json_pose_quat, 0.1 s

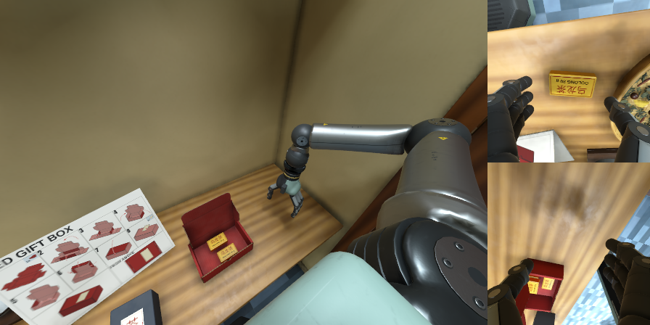R 399 -399 959, -5 13 -99, -93 -38 0, 102, tips 0 -60 145, 23 59 147, 0 59 147, -23 58 147. L 322 519 838, 13 -4 -99, 19 98 -1, 102, tips 0 61 145, 23 -59 147, 0 -59 147, -23 -59 147. Base. Camera 125 -43 1550, 64 -39 -66, -52 -86 0
{"right": {"position": [0.399, -0.399, 0.959], "rotation": [0.039, -0.828, 0.556, 0.057], "gripper": 0.102, "thumb": [0.000, -0.060, 0.145], "index": [0.023, 0.059, 0.147], "middle": [0.000, 0.059, 0.147], "ring": [-0.023, 0.058, 0.147]}, "left": {"position": [0.322, 0.519, 0.838], "rotation": [0.067, 0.096, 0.993, -0.013], "gripper": 0.102, "thumb": [0.000, 0.061, 0.145], "index": [0.023, -0.059, 0.147], "middle": [0.000, -0.059, 0.147], "ring": [-0.023, -0.059, 0.147]}, "base": [0.000, 0.000, 0.000]}

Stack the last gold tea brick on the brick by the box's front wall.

{"right": {"gripper": 0.103, "thumb": [0.000, -0.061, 0.145], "ring": [-0.023, 0.059, 0.147]}, "left": {"position": [0.323, 0.519, 0.810], "rotation": [0.069, 0.096, 0.993, -0.013], "gripper": 0.103, "index": [0.023, -0.058, 0.147], "ring": [-0.023, -0.059, 0.146]}}
